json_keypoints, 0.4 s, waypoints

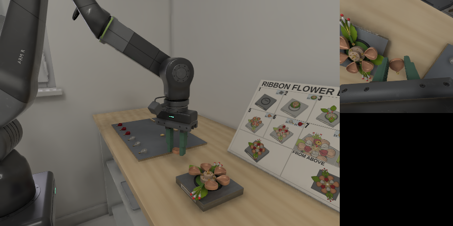R 511 -140 88, 0 1 -100, -47 88 1, 32. Base. Camera 247 -601 346, 45 85 -27, 88 -47 -1
{"arm": {"points": [510.8, -141.2, 208.1, 523.2, -162.7, 87.9, 499.0, -116.8, 88.4]}, "base": [0.0, 0.0, 0.000]}

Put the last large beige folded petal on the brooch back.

{"arm": {"points": [505.5, -233.0, 201.1, 506.6, -257.3, 81.0, 504.6, -208.1, 81.1]}, "base": [0.0, -0.2, 0.000]}
